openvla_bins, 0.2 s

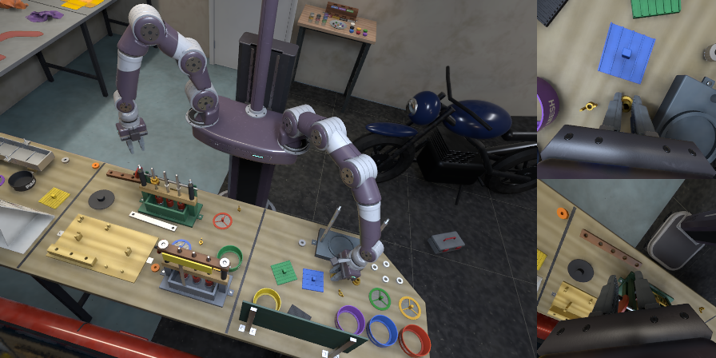R -518 -122 1230, -14 64 76, 85 -32 42, 30. L 251 363 1185, -38 59 71, -1 -77 63, 20. Base. Camera 1132, 13 -63 -77

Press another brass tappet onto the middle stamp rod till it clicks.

128 128 128 128 128 128 82 121 116 119 128 128 128 0 128 128 128
